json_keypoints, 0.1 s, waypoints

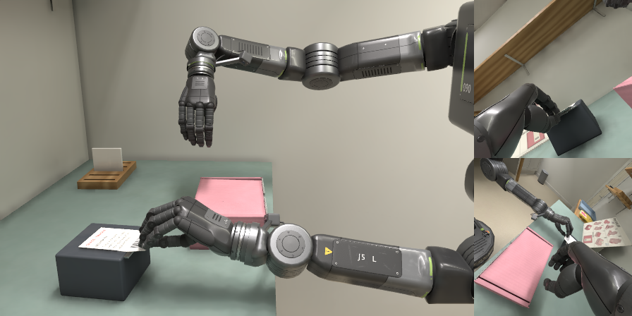R 588 -93 982, 0 0 -100, -11 99 0, 26, tips 15 26 124, 21 67 125, 4 68 125, -12 68 121, -27 70 109. L 624 199 885, 88 -2 -47, -47 1 -88, 0, tips 15 -40 124, 21 -52 125, 4 -54 125, -13 -51 122, -28 -50 109. Base. Camera 405 804 1200, 12 -95 -28, -99 -13 -1
{"right": {"points": [588.8, -92.9, 1101.5, 591.0, -115.7, 981.5, 586.0, -69.9, 981.6], "thumb": [15.1, 26.4, 124.3], "index": [20.9, 67.2, 125.2], "middle": [4.3, 67.7, 124.9], "ring": [-12.1, 68.2, 121.3], "little": [-27.0, 70.3, 109.0]}, "left": {"points": [517.9, 201.6, 941.4, 619.0, 199.3, 876.1, 628.4, 199.0, 893.7], "thumb": [15.4, -39.6, 124.1], "index": [21.1, -51.9, 125.4], "middle": [4.2, -53.5, 124.7], "ring": [-12.8, -50.8, 122.1], "little": [-27.7, -50.1, 109.5]}, "base": [0.0, 0.0, 0.000]}

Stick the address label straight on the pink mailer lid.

{"right": {"points": [587.9, -93.2, 1102.0, 590.0, -115.9, 981.9, 585.2, -69.6, 982.0], "thumb": [15.2, 26.0, 123.9], "index": [20.9, 67.4, 125.2], "middle": [3.8, 67.6, 125.0], "ring": [-12.1, 68.1, 121.4], "little": [-27.0, 70.1, 109.0]}, "left": {"points": [499.2, 202.9, 951.0, 600.0, 199.5, 885.2, 609.5, 199.3, 902.9], "thumb": [16.3, -50.2, 119.9], "index": [20.3, -46.0, 123.0], "middle": [4.7, -52.6, 124.1], "ring": [-12.4, -49.0, 121.6], "little": [-27.6, -49.6, 109.4]}, "base": [-0.1, 0.3, 0.000]}
